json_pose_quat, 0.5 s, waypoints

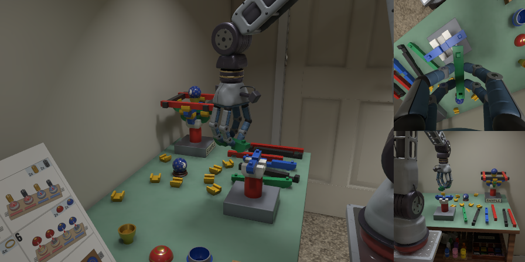R 700 -95 977, -1 0 -100, 49 87 0, 12, tips 18 -14 146, 18 14 147, -18 15 146, -18 -13 146. Base. Camera 494 672 1263, 35 -88 -32, -93 -36 -2
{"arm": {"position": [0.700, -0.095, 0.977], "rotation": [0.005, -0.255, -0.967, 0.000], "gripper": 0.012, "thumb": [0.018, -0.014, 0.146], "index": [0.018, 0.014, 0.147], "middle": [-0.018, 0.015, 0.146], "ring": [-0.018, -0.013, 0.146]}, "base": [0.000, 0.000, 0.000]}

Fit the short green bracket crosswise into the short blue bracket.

{"arm": {"position": [0.644, -0.099, 0.977], "rotation": [0.003, -0.064, -0.998, 0.000], "gripper": 0.000, "thumb": [0.018, 0.001, 0.139], "index": [0.018, -0.010, 0.135], "middle": [-0.018, -0.006, 0.136], "ring": [-0.018, 0.009, 0.136]}}
